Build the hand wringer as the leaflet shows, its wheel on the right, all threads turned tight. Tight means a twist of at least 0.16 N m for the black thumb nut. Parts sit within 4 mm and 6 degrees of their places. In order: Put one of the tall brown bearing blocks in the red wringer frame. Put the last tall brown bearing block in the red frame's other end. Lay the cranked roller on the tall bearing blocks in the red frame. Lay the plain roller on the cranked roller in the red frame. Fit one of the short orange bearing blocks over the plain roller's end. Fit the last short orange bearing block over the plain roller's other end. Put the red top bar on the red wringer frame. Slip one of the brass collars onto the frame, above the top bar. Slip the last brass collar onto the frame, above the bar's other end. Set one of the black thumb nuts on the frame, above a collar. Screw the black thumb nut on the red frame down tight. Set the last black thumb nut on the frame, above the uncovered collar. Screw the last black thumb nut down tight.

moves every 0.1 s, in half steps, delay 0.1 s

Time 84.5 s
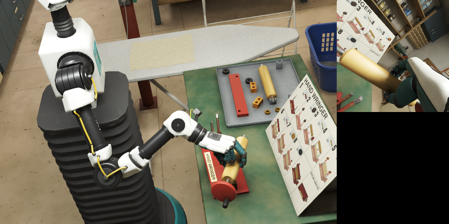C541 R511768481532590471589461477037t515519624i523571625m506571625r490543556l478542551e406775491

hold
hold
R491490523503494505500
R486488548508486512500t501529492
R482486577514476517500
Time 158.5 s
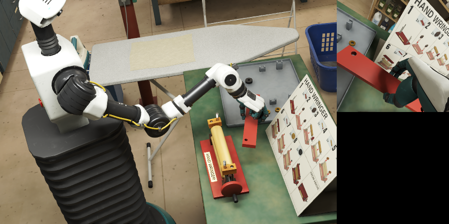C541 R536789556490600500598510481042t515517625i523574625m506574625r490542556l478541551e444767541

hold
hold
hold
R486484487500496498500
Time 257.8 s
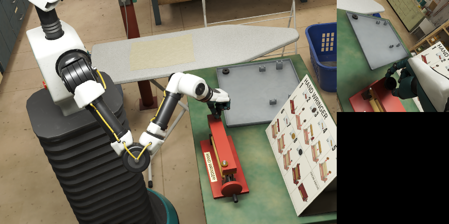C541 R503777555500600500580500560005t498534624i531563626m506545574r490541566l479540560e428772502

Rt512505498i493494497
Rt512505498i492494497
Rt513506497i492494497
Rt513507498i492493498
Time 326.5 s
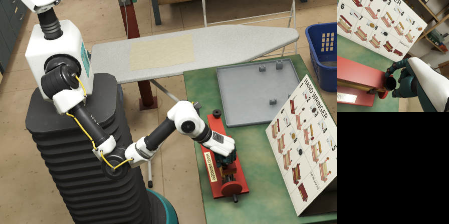C541 R504777494500600500599500486004t497534624i533562625m506545575r490541566l479540560e413772499

Rt508504500i495493498
Rt509503500i495494498
Rt510503499i493495497
Rt511503499i492496498
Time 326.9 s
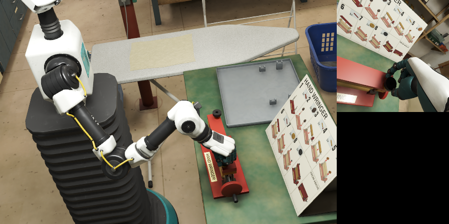C541 R504777494500600500599500486006t500533624i531562625m506545575r490541566l479540560e413772499

Rt512503498i491495497
Rt513505498i491494498
Rt513506498i492493498
Rt511508498i494492498
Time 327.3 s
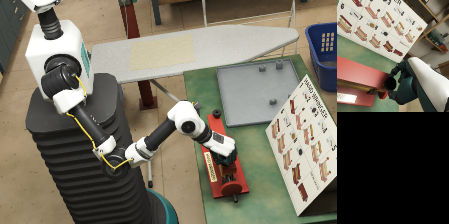C541 R504777494500600500599500486015t510526624i519568625m506545575r490541566l479540560e413772498

Rt509509498
Rt504497500i498503500
Rt502494500i498506500
Rt499494500i500505500
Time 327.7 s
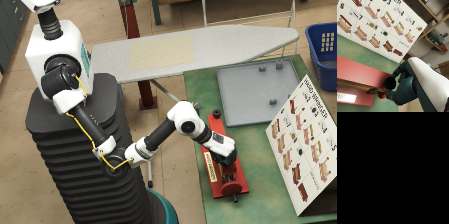C541 R504777494500600500599500486020t516524624i515571625m506545575r490541566l479540560e413772498

Rt491497500i507502500
Rt483503500i515497500
Rt481509500i519492500
Rt487510500i513491500
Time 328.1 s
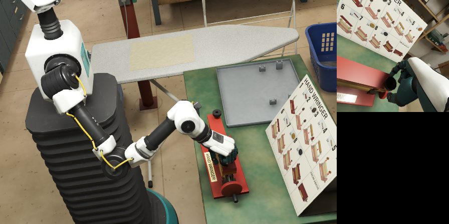C541 R504777494500600500599500486020t500523624i529571626m506545575r490541566l479540560e413772499

Rt497511499i504490499
Rt505511499i496489498
Rt508511499i493489497
Rt508504500i494492498
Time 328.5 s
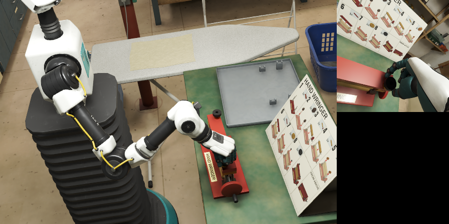C541 R504777494500600500599500486003t498535624i533562625m506545575r490541566l479540560e413772499

Rt508503500i494494498
Rt509502500i493495498
Rt510503499i492495498
Rt511503498i492495497
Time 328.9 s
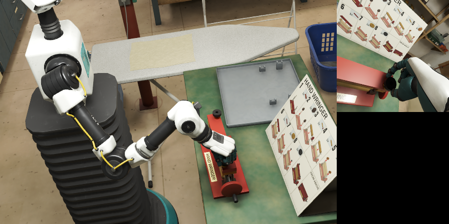C541 R504777494500600500599500486009t502531624i528565625m506545575r490541566l479540560e413772498

Rt512504498i492494497
Rt512505498i492493498
Rt511507498i493492498
Rt509508498
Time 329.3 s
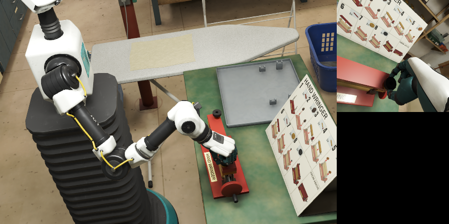C541 R504777494500600500599500486015t512527624i518568625m506545575r490541566l479540560e413772498

Rt504497500i497502500
Rt502494500i498505500
R498496504t501494500i499506500
Rt495496500i504504500
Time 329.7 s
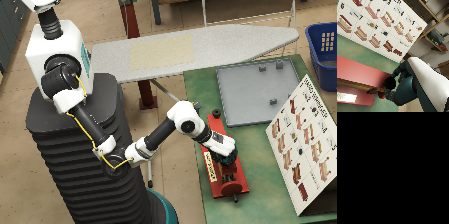C541 R504777494500600500599500486020t516523624i514571625m506545575r490541566l479540560e413772498

Rt486501500i512499500
Rt481507500i518493500
Rt483510500i516491500
Rt492510500i508491500
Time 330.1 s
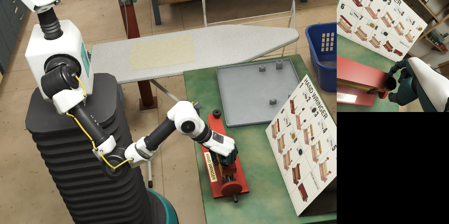C541 R504777494500600500599500486016t497526624i532568625m506545575r490541566l479540560e413772498

Rt502511500i499490499
Rt508511499i494489498
Rt509507500i493492498
Rt507503500
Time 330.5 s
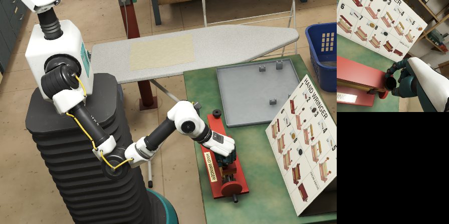C541 R504777494500600500599500486003t499535624i532561625m506545575r490541566l479540560e413772499

Rt508502500i494495498
Rt509502499i493495498
Rt510502498i492496497
Rt512503498i492495497
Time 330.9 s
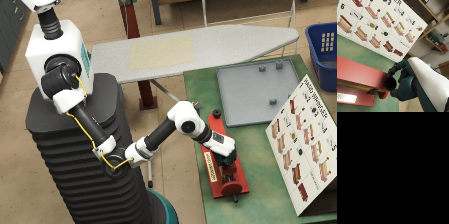C541 R504777494500600500599500486009t502531624i527564626m506545575r490541566l479540560e413772499

Rt512505498i492494498
Rt512507498i493493498
Rt510508498i494492498
Rt505498500i496502500
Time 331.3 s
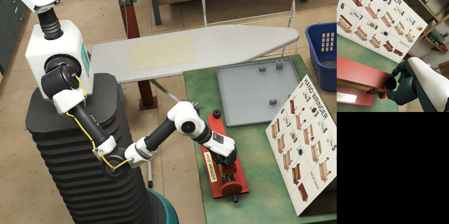C541 R504777494500600500599500486015t512526624i517568625m506545575r490541566l479540560e413772498

Rt503496500i498504500
Rt502495500i499506500
Rt498496500i502504500
Rt489499500i509501500
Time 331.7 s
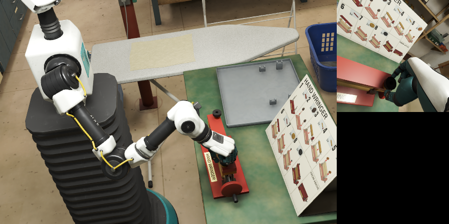C541 R504777494500600500599500486023t516521624i515574625m506545575r490541566l479540560e413772498

Rt482504500i516495500
Rt481509500i518491500
Rt488510500i511491500
Rt498511499i502491499
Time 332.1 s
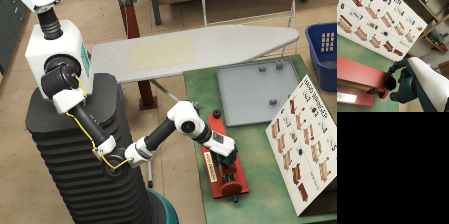C541 R504777494500600500599500486013t495527625i534566626m506545575r490541566l479540560e413772499

Rt507511499i495490498
Rt509510499i493490497
Rt508504500i494493498
Rt508503500i494494498
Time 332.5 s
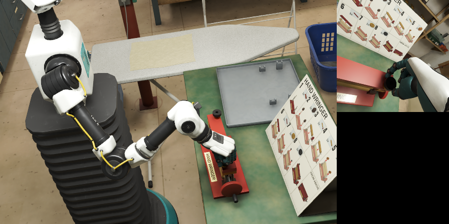C541 R504777494500600500599500486004t498534624i531562625m506545575r490541566l479540560e413772499

Rt509502500i493495498
Rt511503499i493495498
Rt512503499i492495498
Rt513504498i491494497
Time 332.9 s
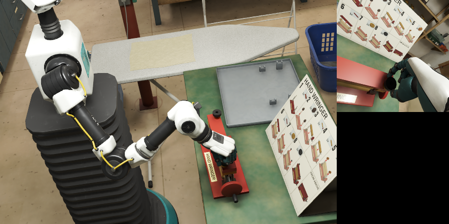C541 R504777494500600500599500486011t503529624i525566626m506545575r490541566l479540560e413772498

Rt513506498i492493498
Rt511507498i493492498
Rt509508498
Rt504497500i497502500
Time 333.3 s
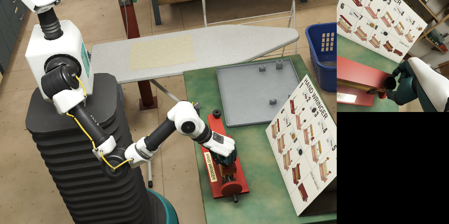C541 R504777494500600500599500486016t514526624i515569625m506545575r490541566l479540560e413772498

Rt503494500i499505500
Rt501494500i500505500
Rt493497500i506503500
Rt485502500i514498500
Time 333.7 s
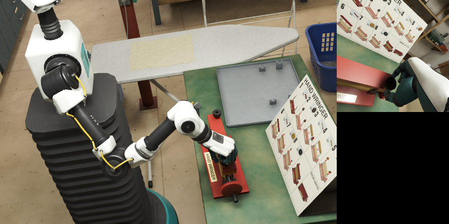C541 R504777494500600500599500486023t516521624i515573625m506545575r490541566l479540560e413772499

R498498501t480508500i518493500
Rt485510500i514490500
Rt494510499i506491499
Rt504511499i498490498
